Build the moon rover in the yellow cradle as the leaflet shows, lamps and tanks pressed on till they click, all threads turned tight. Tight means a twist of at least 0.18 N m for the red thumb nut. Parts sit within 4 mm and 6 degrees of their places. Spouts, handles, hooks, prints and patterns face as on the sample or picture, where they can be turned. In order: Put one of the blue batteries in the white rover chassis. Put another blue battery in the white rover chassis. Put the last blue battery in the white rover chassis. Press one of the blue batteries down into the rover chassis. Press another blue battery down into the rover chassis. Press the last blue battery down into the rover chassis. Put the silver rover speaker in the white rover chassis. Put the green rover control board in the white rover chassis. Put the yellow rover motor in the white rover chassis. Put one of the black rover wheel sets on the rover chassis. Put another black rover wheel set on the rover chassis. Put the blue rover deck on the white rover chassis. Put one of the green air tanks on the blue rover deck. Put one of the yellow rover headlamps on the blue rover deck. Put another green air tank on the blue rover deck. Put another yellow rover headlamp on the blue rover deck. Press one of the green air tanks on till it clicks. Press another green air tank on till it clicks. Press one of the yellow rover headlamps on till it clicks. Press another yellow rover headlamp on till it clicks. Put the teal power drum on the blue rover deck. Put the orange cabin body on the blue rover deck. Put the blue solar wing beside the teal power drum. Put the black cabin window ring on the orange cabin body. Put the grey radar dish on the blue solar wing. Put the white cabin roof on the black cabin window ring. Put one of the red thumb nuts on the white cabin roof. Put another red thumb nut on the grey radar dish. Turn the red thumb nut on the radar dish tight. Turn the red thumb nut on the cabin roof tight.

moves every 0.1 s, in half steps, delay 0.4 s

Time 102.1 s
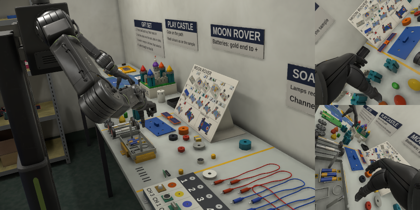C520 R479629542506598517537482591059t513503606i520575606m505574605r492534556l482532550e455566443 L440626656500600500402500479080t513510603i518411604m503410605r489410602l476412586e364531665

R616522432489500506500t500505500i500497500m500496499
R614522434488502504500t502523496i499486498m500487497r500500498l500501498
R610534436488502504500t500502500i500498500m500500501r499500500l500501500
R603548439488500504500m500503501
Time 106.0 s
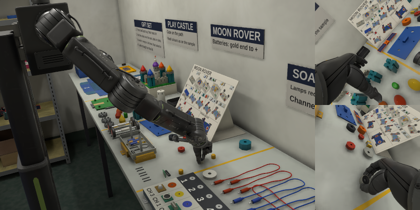C520 R526663514500600500537500593022t513523604i520557605m506558605r492534553l482533548e468572466 L440626656500600500402500479080t513510603i518411604m503410605r489410602l476412586e364531665

R494468503500498498500i499495499m500494498r500500498l500500498
R479444511500492498500
R457424524500484500500e514440442
R430420538502474502500t500511497r500501499l500501499e514436444
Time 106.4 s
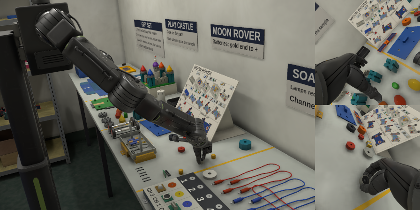C520 R526663514500600500537500593021t513523604i520556605m505557605r492533551l482533546e468572466 L440626656500600500402500479080t513510603i518411604m503410605r489410602l476412586e364531665

R408430549500466502500
R393444557500462502500
R387456562500458502500r499501499l500501499
R384462564500458502500
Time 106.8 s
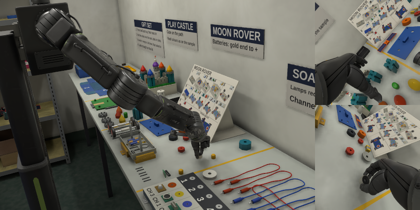C520 R522654516501600499532500595021t513523604i520557605m505557605r492533549l482533544e470563457 L440626656500600500402500479080t513510603i518411604m503410605r489410602l476412586e364531665

R384464566500456502500
R384466566500456502500r500501499
R384466566500456502500
R384476566500456502500
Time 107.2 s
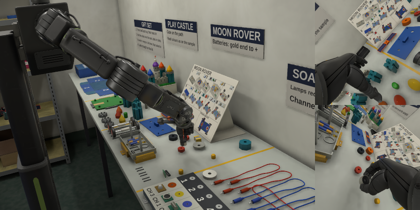C520 R505645526501600500511500599021t513523604i520557605m505557605r492535548l482535543e471557453 L440626656500600500402500479080t513510603i518411604m503410605r489410602l476412586e364531665

R386494566500456500500e514518543
R397524559500460500500
R415560546502468500500
R442576530500478502500
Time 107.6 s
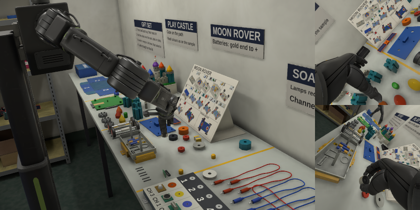C520 R487639537500600500486500599021t513523604i520557605m505557605r491536547l482535543e473558455 L440626656500600500402500479080t513510603i518411604m503410605r489410602l476412586e364531665

R466572517
R485552506
R492532501502498500500
R498516498
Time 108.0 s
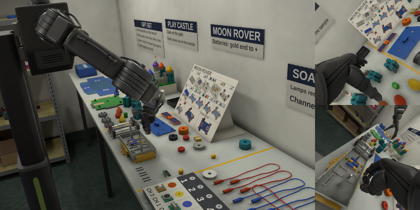C520 R471644547501600500465500594021t513523604i520557605m505557605r491536547l482535543e473564464 L439627656500600500402500479080t513510603i518411604m503410605r489410602l476412586e364531665

hold
hold
hold
R497512496
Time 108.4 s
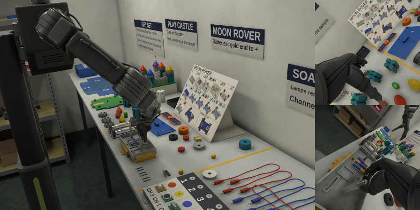C520 R468653549500600500462500592021t513523604i520557605m505557605r491536547l482535543e472568467 L440626656500600500402500479080t513510603i518411604m503410605r489410602l476412586e364531665

R497522496t499511498m501494498r500501500
R497524496
R499520496
R500514498
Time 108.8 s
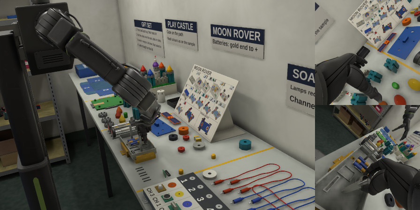C520 R468654549500600500462500592021t513523604i520557605m505557605r491536547l482535543e472568467 L439626656500600500402500479080t513510603i518411604m503410605r489410602l476412586e364531665

hold
R498504498
Rt501509498i500497499m500496499
Rt500503500i500499500m500499500
